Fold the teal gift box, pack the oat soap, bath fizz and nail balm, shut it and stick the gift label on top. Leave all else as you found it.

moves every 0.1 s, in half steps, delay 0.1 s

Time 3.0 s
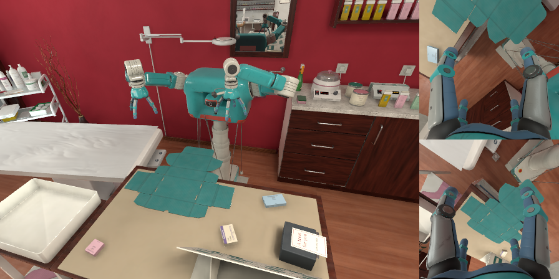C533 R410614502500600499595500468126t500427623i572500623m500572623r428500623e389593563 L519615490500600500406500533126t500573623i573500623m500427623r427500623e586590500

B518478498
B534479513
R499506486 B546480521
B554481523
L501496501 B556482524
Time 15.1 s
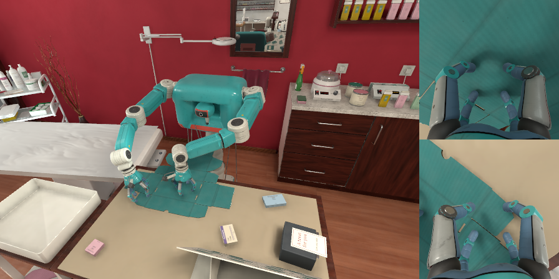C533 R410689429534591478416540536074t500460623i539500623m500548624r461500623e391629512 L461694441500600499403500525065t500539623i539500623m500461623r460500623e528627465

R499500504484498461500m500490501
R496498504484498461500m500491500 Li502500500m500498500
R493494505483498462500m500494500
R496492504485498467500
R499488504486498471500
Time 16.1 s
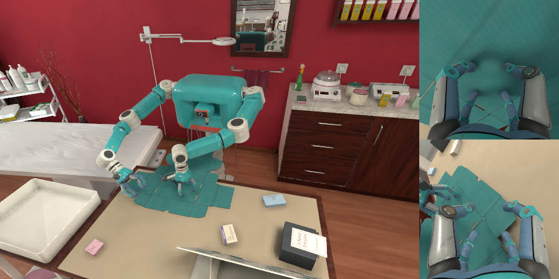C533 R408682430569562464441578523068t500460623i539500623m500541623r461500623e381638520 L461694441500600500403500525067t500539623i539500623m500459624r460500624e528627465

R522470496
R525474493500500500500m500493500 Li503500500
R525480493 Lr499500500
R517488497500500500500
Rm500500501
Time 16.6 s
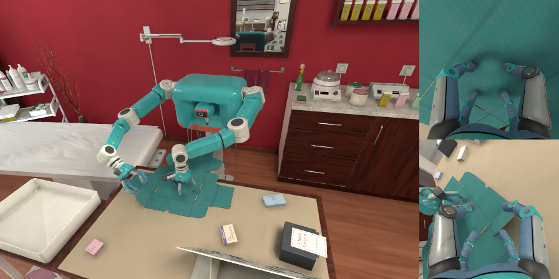C533 R413676429569563464441578523059t500460623i539500623m500533622r461500623e380635520 L461694441500600500403500525066t500539623i540500623m500460623r461500623e528627465

R506500500m500502502
Rm500504502
Rm500505502
Rm500507502
R496504502m500508501 Li503500501
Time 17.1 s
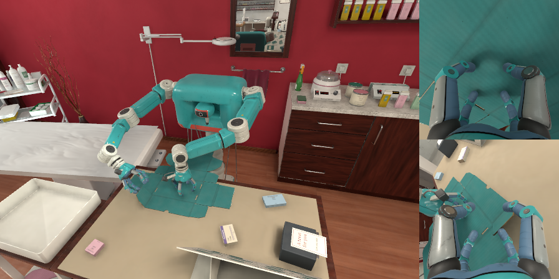C533 R413676429569563464441578523060t500460623i539500623m500533623r461500623e380635520 L461694441500600500403500525066t500539623i540500623m500460623r461500623e528627465

R482508505501500501500m500507501
R472518507503500506500m500504500
R469532507505500507500
R478540504505500507500m500499499
R490540502503500508500m500498499 Lm500501500r498500501
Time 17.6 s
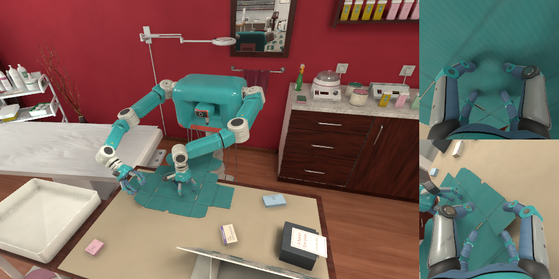C533 R407682431567566465438575525069t500460623i539500623m500542624r461500623e381637520 L461694441500600500403500525066t500539623i540500623m500460623r460500623e528627465

R508528497
R525512493m500499500
R525490493497500492500
R517468497492500482500
R514456497489498476500
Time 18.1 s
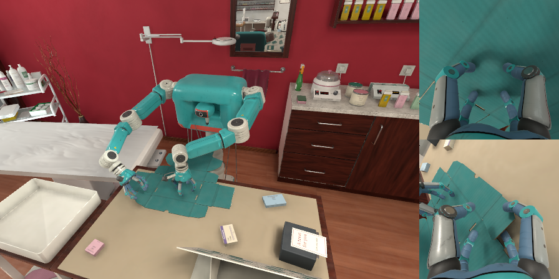C533 R411685430567565465439576524067t500460623i539500623m500540623r461500623e382639520 L461694441500600500403500525066t500539623i539500623m500460623r460500623e528627465

R521450495489498476500
R535456492492500482500
R546466488494500486500
R556480486m500497500 Li504500501
R560494485500500500500
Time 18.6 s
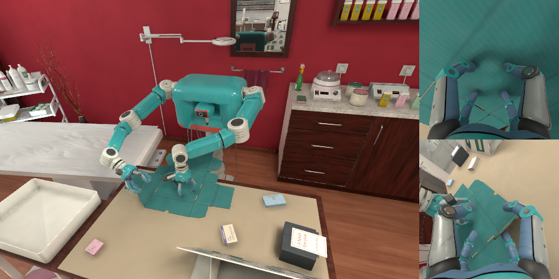C533 R421674427577550461453586517068t500460623i539500623m500542623r461500623e382640520 L461694441500600500403500525066t500539623i539500623m500460623r460500623e528627465

R559510484503500506500
R555524485505500510500m500497500
R545534487505500510500
R532538492505502510500
R520536494
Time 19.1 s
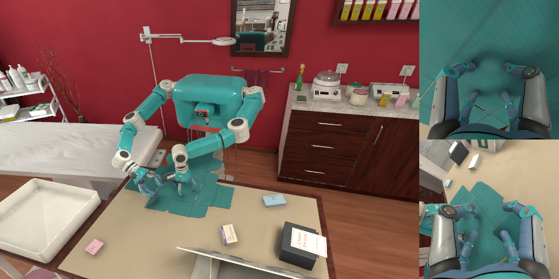C533 R434681424573557463446582520065t500460623i539500623m500538623r461500623e390640515 L461694441500600500403500525066t500539623i539500623m500460623r460500623e528627465

R510524495500500503500
R504514498
hold
R492486503m500501499
R479464505501500501500m500502499 Li505500500
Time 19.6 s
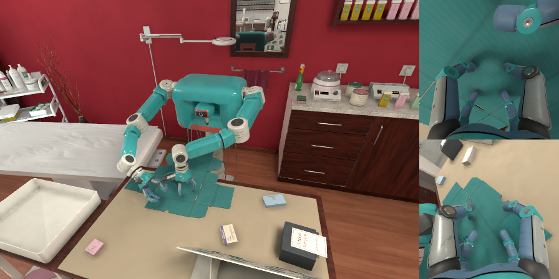C533 R436685423572558463445581520064t500460623i539500623m500537623r461500623e392641515 L461694441500600500403500525066t500539623i539500623m500460623r460500623e528627465

R465452506503500503500m500503500
R456454509503500506500
R444462514506502511500
R430474520509502519500 Lr499500501
R438484541512500525500 Li502500501
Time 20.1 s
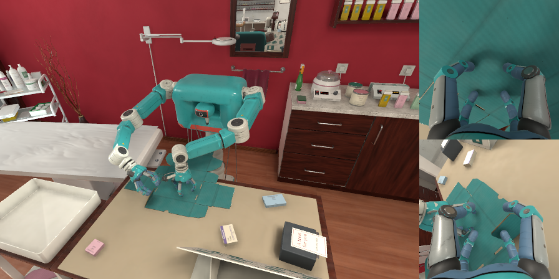C533 R424674426568564465440576524066t500460623i539500623m500540623r461500623e383633518 L461694441500600500403500525066t500539623i542500623m500460623r460500623e528627465

R462494571514500526500
R490504594515500525500 Li501500501
R507508604514498524500
R514508606514498521500e447456554 Li500500501
R517508605514498521500
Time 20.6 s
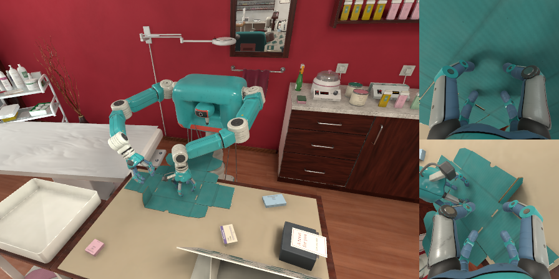C533 R418675451549583474423555533066t500460623i539500623m500540623r461500623e365622532 L461694441500600500403500525065t500539623i541500623m500461623r460500623e528627465

R517508605514498521500
R517508605514498521500 Lm500499500
R511512600512498514500 Li499500500
R506516590506498503500
R500522565500498489500
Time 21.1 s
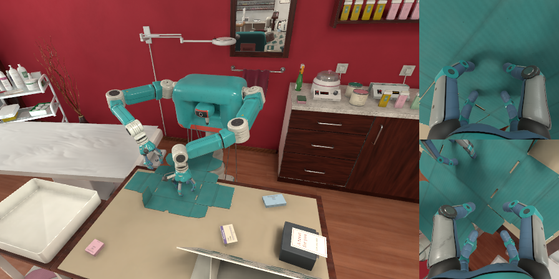C533 R422678476537591483416541536066t500460623i539500623m500540623r461500623e358615543 L461694441500600500403500525066t500539623i541500623m500460623r460500623e528627465

R491524533493498475500 Lr500500501
R486524509487498467500
R483524503486500465500 Li498500500
R489534503486500468500
R494548500489500474500
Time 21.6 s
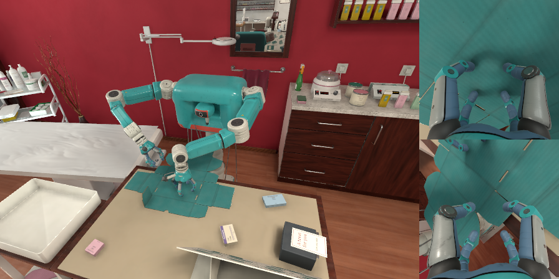C533 R419686483560576474430565530067t500460623i539500623m500540623r461500623e352625556 L461694441500600500403500525066t500539623i541500623m500460623r460500623e528627465

R500542500492500482500 Li497500500
R500520500
hold
Lr500500501
Rm500507502 Li497500500
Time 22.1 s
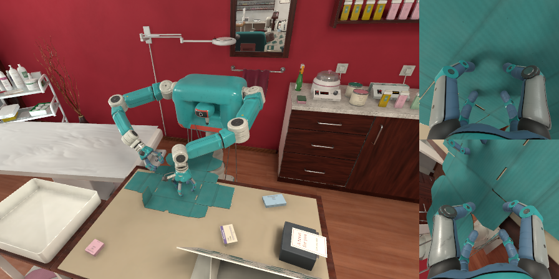C533 R419691483566570472435571527061t500460623i539500623m500535622r461500623e352631559 L461694441500600500403500525066t500539623i541500623m500460623r460500623e528627465

R507504498500500497500m500508502
R517504494500500494500m500510502
R525502491m500510502 Li497500500
R524498492498498496500m500511502 Li497500500
R521488495m500511502
